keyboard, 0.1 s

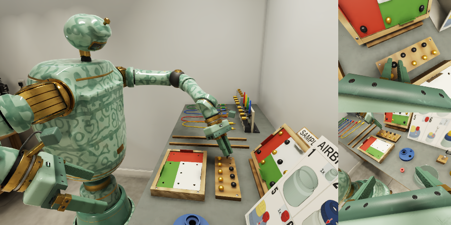R -185 276 335, 63 67 40, 53 1 -85, 110. L 207 405 666, 33 86 -40, -77 0 -64, 16. Base. Camera 474, -2 32 95, 100 7 0

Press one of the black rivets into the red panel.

L> a24 r2 w9 e2 x16
